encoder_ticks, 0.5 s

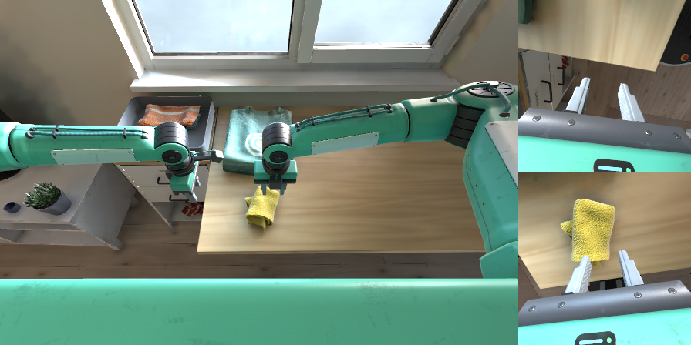R joints 84 25 -106 112 78 -75 89, 469 -42 887, 1 0 -100, 1 -100 0, 42. L joints 82 48 -104 121 75 -76 -14, 462 193 895, 1 0 -100, -100 0 -1, 43. Torso joints 678. Base. Head 0 54. Camera 129 1 1459, 58 0 -81, 0 -100 0
3007,2327,844,3317,2930,1191,3061,42,2986,2595,870,3429,2898,1180,1887,43,678,0,0,2048,2048,2666

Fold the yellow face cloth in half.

2982,2299,818,3343,2887,1203,3127,42,2985,2595,869,3428,2896,1181,1887,43,679,0,0,2048,2047,2666
